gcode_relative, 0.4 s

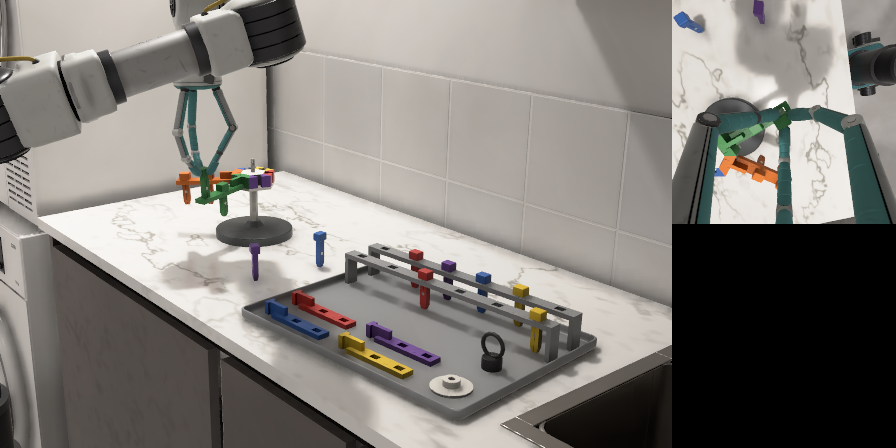R 454 -22 162, -4 -10 -99, -72 69 -4, 13, tips 0 -13 198, 10 6 199, -12 8 198. Base. Camera -357 -1445 588, 59 75 -31, 79 -62 0

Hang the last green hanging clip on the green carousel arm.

G91 G1 X0.7 Y0.5 Z-28.1 A0.0 B0.0 C0.0 S0.0
M100 (index) 1.1 0.5 0.5
M100 (middle) -1.4 1.5 0.4
